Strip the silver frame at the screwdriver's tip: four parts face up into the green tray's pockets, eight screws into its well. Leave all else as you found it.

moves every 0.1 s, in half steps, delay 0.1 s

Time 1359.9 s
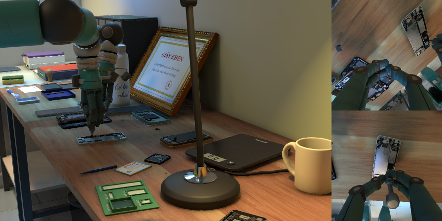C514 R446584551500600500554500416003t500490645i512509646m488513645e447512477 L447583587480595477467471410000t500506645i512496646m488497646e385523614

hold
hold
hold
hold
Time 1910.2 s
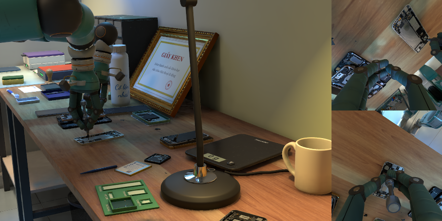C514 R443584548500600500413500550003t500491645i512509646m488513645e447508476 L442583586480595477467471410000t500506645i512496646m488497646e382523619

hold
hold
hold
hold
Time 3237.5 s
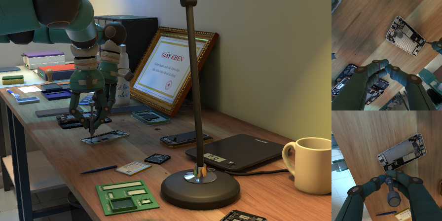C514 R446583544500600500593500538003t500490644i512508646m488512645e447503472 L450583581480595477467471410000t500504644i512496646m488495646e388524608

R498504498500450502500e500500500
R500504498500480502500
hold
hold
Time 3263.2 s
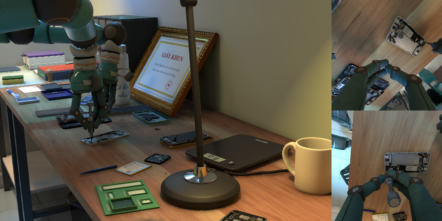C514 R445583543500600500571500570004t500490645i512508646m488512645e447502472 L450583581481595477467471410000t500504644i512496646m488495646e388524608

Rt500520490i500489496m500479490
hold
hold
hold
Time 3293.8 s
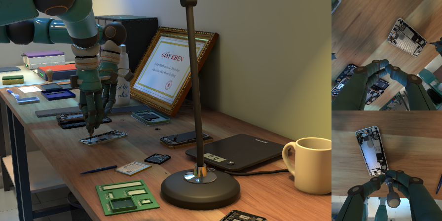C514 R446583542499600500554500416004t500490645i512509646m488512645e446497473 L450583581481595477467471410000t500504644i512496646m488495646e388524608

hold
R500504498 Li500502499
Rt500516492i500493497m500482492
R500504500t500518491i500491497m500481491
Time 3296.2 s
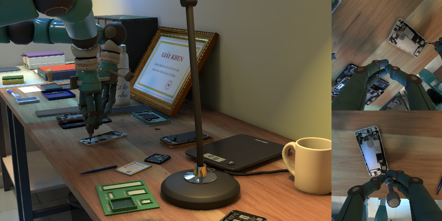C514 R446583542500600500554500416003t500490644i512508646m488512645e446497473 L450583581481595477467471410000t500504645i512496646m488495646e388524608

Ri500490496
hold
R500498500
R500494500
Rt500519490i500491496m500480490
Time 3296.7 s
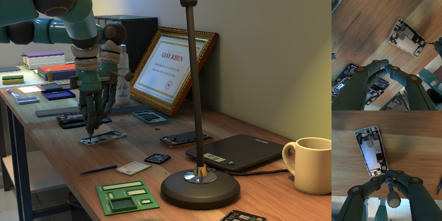C514 R446583542499600500554500416003t500490644i512508646m488512645e446497473 L450583581480595477467471410000t500504645i512496646m488495646e388524608

Rt500513494i500495498m500484493
R498500498 Li500502499
hold
R498502498
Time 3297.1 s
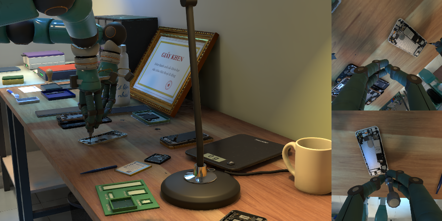C514 R446583542499600500554500416004t500489645i512508646m488512645e446497472 L450583581481595477467471410000t500504645i512496646m488495646e388524608

R500504500
R500504500
R500504500
R500504500
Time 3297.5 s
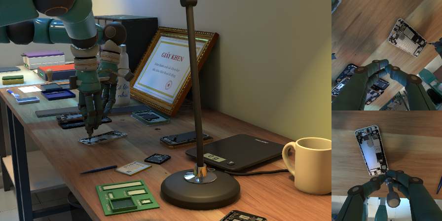C514 R446583542500600500554500416004t500489645i512508646m488512645e446497472 L450583581481595477467471410000t500504645i512496646m488495646e388524608

R500506500t500515493i500494498m500483493
Rt500517491i500492496m500481491
Rt500519490i500490496m500480491
Rt500520489i500489495m500479490
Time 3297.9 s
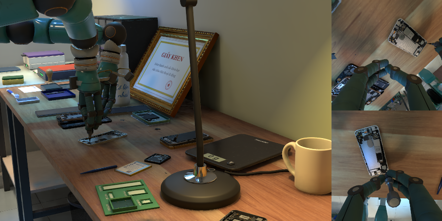C514 R446583542500600500554500416004t500490645i512508646m488512645e446497472 L450583581481595477467471410000t500504645i512496646m488495646e388524608

hold
R500504500500490500500
R498504500500468500500e499496506
R498504502500446500500
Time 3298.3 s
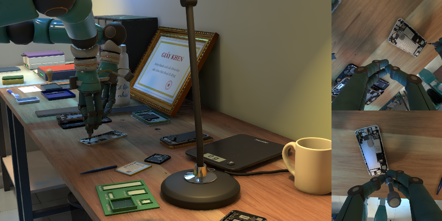C514 R446583542500600500559500419003t500490644i512508646m488512645e446497473 L450583581481595477467471410000t500504645i512496646m488495646e388524608

R498504502500428500500
R498504502500418500500
R496504501500414500500
R496504501500414500500e501504504
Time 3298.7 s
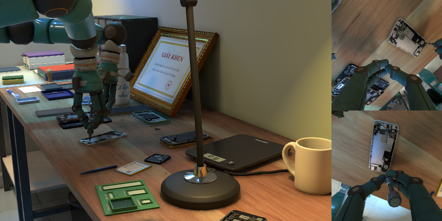C514 R446583543500600500592500460003t500490644i512508646m488512645e446499472 L450583581481595477467471410000t500504645i512496646m488495646e388524608

R496504501500414500500
R496504501500414500500
R496504499500414500500
R498504498498414500500e500502502
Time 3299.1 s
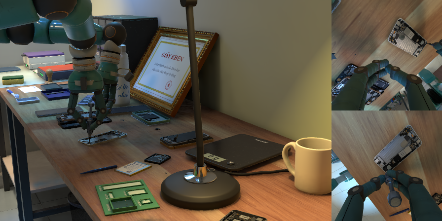C514 R445583543500600500598500521003t500490644i512508646m488512645e446500472 L450583581481595477467471410000t500504645i512496646m488495646e388524609

R498504498498414500500
R498504498500428500500
R498504498500458500500
hold
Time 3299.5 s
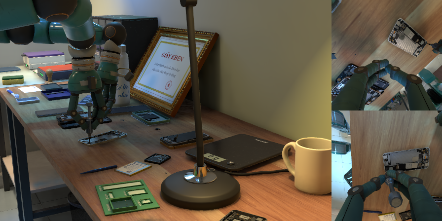C514 R444583543500600500575500566003t500490644i512508646m488512645e446500472 L450583581481595477467471410000t500504645i512496646m488495646e388524609

hold
hold
hold
hold
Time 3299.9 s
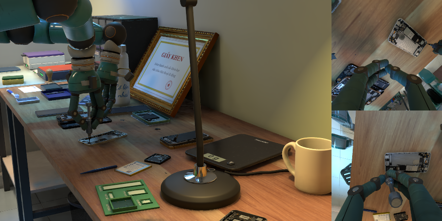C514 R444583542500600500571500571003t500490644i512508646m488512645e446500472 L450583581481595477467471410000t500504645i512496646m488495646e388524608

R500504498500470500500
R498504498500438500500
R497504496500416500500e501504494
R499504496500402500500
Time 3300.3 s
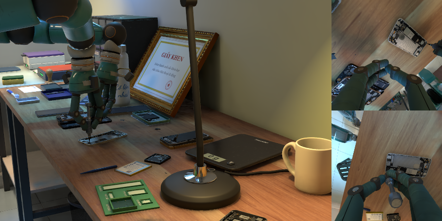C514 R444583542500600500548500588003t500490644i512508646m488512645e446501471 L450583581481595477467471410000t500504645i512496646m488495646e388524608

R499504496498396500500e501504494
R499504494498394500500
R501504494500394500500e501504492
R503504495500396500500 Li500501499
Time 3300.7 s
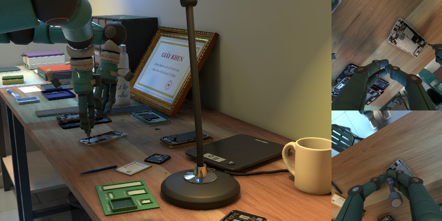C514 R444583541500600500475500597003t500490644i512508646m488512645e447502470 L450583581481595477467471410000t500504645i512496646m488495646e388524609

R503504495498396500500
R501504496498402500500e501506496
R502504498500436500500
hold
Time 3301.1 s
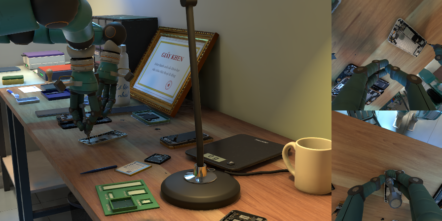C514 R444583541500600500418500557003t500490644i512508646m488512645e447503469 L450583581480595477467471410000t500504645i512496646m488495646e388525609

hold
hold
hold
Li500502500
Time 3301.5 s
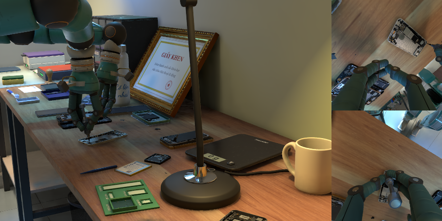C514 R444583541500600500415500553003t500490644i512508646m488512645e447503469 L450583581481595477467471410000t500504645i512496646m488495646e388525609

hold
R500504500500498500500
R500504500500478500500 Li500502499
R502504498498448500500 Li500503499
R504504497498422500500e500502500
R504504499500406502500
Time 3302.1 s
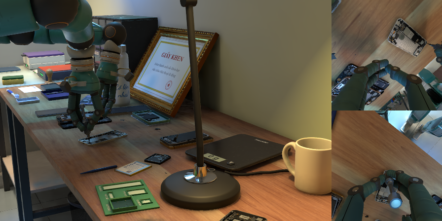C514 R445583540500600500405500531003t500490644i512508646m488512645e447503469 L450583581481595477467471410000t500504645i512496647m488495646e388525609

R504504499500396502500 Li500502499
R504504499498394500500e500504502
R504504501500394500500
R503504504500394500500
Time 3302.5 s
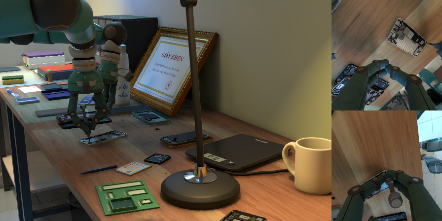C514 R445583540500600500406500467003t500490644i512508646m488512645e447504469 L450583581480595477467471410000t500504645i512496647m488495646e388524609

R503504504500394500500e501504504
R503504504500396500500
R500504502500424500500
R500504502500466500500
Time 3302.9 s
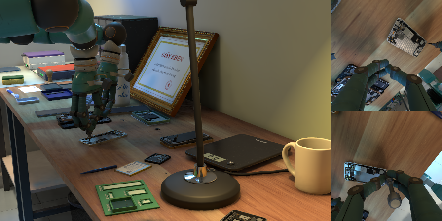C514 R446584541500600500462500408003t500490644i512508646m488512645e447505469 L450583581481595477467471410000t500504645i512496647m488495646e388524609

hold
R500502500
hold
R500498500
R500494500
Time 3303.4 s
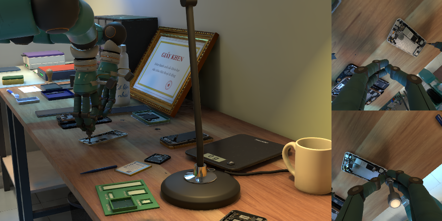C514 R446584541500600500469500405003t500490644i512508646m488512645e447505469 L450583581481595477467471410000t500504645i512496647m488495646e388524609

R500492500t500515493i500493497m500481491
Rt500512494i500495498m500483492
hold
R502500502t500513494
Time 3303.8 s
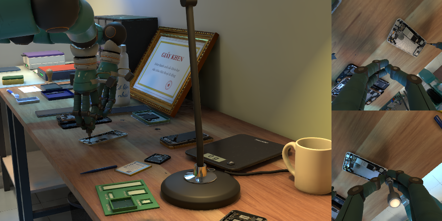C514 R446583541500600500469500405004t500489645i512508646m488512645e447505469 L450583581481595477467471410000t500504645i512496647m488495646e388524609

R503502504
R500504502
R500504500
R500504500
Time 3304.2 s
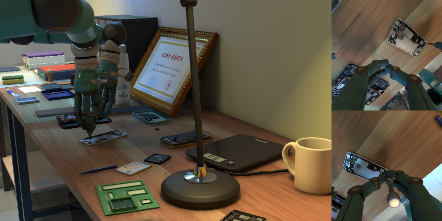C514 R446583542500600500469500405004t500489645i512508646m488512645e447505469 L450583581481595477467471410000t500504645i512496647m488495646e388524609

R500504500
R500504500
Rt500515493i500494498m500482492
Rt500518492i500492497m500481491
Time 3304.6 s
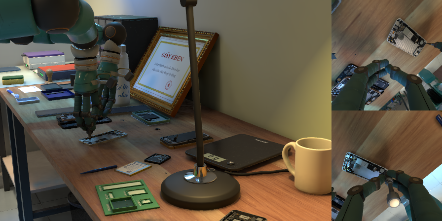C514 R446583542500600500469500405004t500489645i512508646m488512645e447505469 L450583581481595477467471410000t500504645i512496647m488495646e388524609

Rt500520490i500490496m500479490
R500504500
hold
hold
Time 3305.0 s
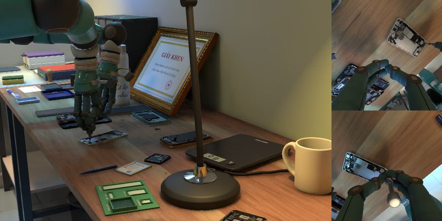C514 R446583542500600500469500405003t500490645i512508646m488512645e447505469 L450583581481595477467471410000t500504645i512496647m488495646e388524609

hold
R500500498
R500496498
hold
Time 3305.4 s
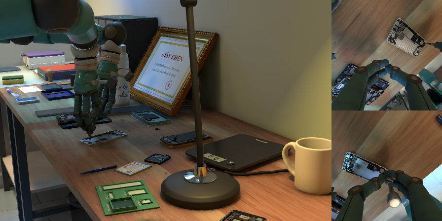C514 R446583541500600500469500405003t500490645i512508646m488512645e447505469 L450583581481595477467471410000t500504645i512496647m488495646e388524609

Rt500514493i500494497m500483492
R502500500t500513494i500495498
R502502500
R500504500
R500504500
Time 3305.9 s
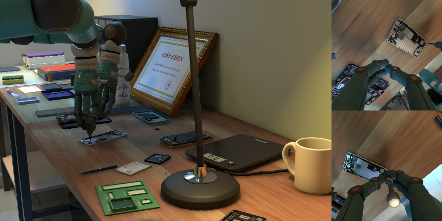C514 R446583541500600500469500405004t500489645i512508646m488512645e447505469 L450583581481595477467471410000t500504645i512496647m488495646e388524609

R500504500
R500506500t500515493i500494497
Rt500517491i500492496m500481491
Rt500519490i500490496m500480490
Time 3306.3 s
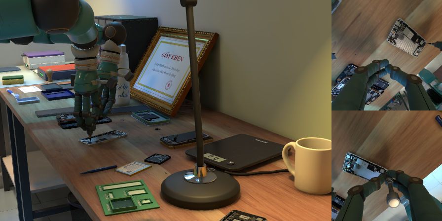C514 R446583541500600500469500405004t500490645i512508646m488512645e447506469 L450583581481595477467471410000t500504645i512496647m488495646e388524609

Rt500520490m500479490
hold
hold
R500504500
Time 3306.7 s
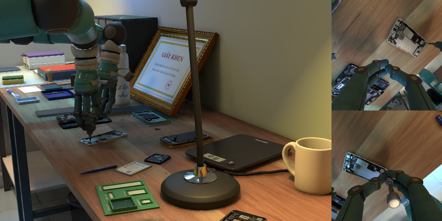C514 R446583542500600500469500405003t500490645i512508646m488512645e447506469 L450583581481595477467471410000t500504645i512496647m488495646e388524609

R500502500 Li500501499
R500500500
R500498500
R500496500
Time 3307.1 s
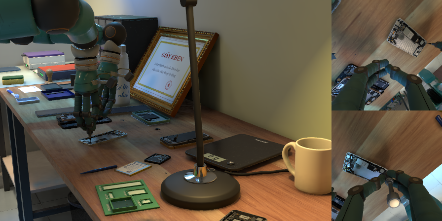C514 R446583541500600500469500405003t500490645i512508646m488512645e447506469 L450583581480595477467471410000t500504645i512496646m488495646e388524609

R500492500t500514493i500494497m500483492
R500488500t500513494i500495498
R500488500500506500500
R498492498500542500500m500484493e498486500 Li500502499
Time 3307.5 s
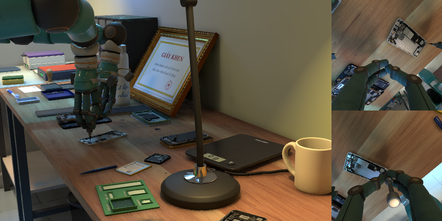C514 R446581541500600500468500405004t500489645i512508646m488512645e447505469 L450583581481595477467471410000t500504645i512496646m488495646e388524609

R498496498500582500500e498486500
R498498498500600500500t500515493i500494497m500483492
R497502496500602500500t500517491i500492496m500481491
R498500498500604500500t500519490i500490496m500480490e500494498
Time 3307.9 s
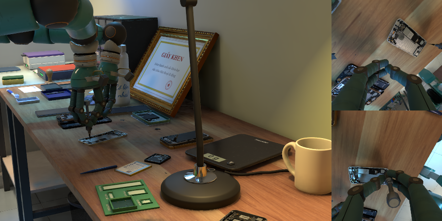C514 R446581541500600500421500438004t500490645i512508646m488512645e447503469 L450583581480595477467471410000t500504645i512496646m488495646e388524608

R496500499500604500500t500520490m500479490
R496500501500604500500i500490496
R496498501500604500500e498492502
R496500501500604500500
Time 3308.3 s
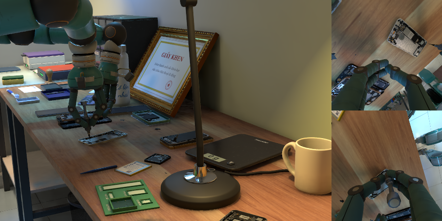C514 R445581541500600500401500510003t500490645i512508646m488512645e447502469 L450582581481595477467471410000t500504645i512496646m488495646e388524609

R496500503502604500500e498490502
R496502503500604500500
R498498502500604500500
R498500502500604500500e499492504
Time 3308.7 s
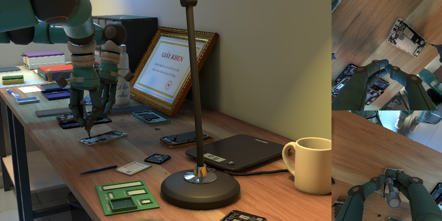C514 R444581541500600499435500576003t500490645i512508646m488512645e446501470 L450583581480595477467471410000t500504645i512496646m488495646e388524608

R499500504502604500500
R499500506502604500500
R501500504500596500500e499492504
R500500502500562500500
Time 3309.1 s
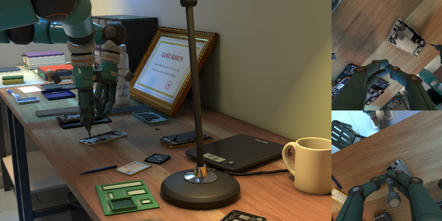C514 R444581542500600500497500600003t500490645i512508646m488512645e446500471 L450583581481595477467471410000t500504645i512496646m488495646e388524608

hold
Rt500517491i500492496m500480490
Rt500513494i500495498m500483493
R500500500500508500500
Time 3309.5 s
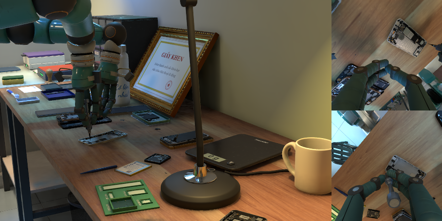C514 R444581542500600500524500597003t500490645i512508646m488512645e446499471 L450583581481595477467471410000t500504645i512496646m488495646e388524608

R500500502500544500500
R502500502500580500500e498490502
R502498502500600500500
R503498504502604500500t500516492i500493497m500482491
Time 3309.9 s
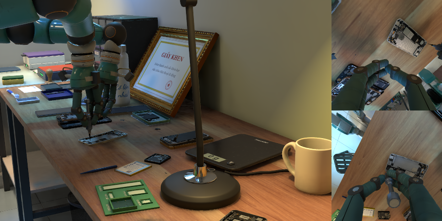C514 R445581542500600499560500580004t500490645i512509646m488512646e446497472 L450583581480595477467471410000t500504645i512496646m488495646e388524609

R503500504502606500500t500518491i500491496m500480490e499492504
R504500501500606500500t500520489i500489495m500478489
R504500501500606500500
R504500499502604500500e500492502
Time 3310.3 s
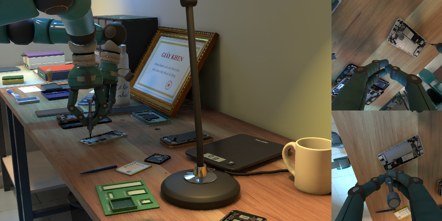C514 R445581543500600499599500515003t500490645i512508646m488512646e445496473 L450583581481595477467471410000t500504645i512496646m488495646e388524609

R504500499502604500500
R504498499500604500500e494486503
R504502497500606502500
R504500497500598500500
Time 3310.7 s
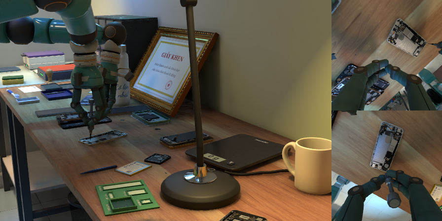C514 R446581543500600500587500450003t500490645i512508646m488512646e445495474 L450583581480595477467471410000t500504645i512496646m488495646e388524608

R502504498500562500500
R498510498500524500500
R498512498t500517491i500492496m500480490
R500510500t500513494i500495498m500483492
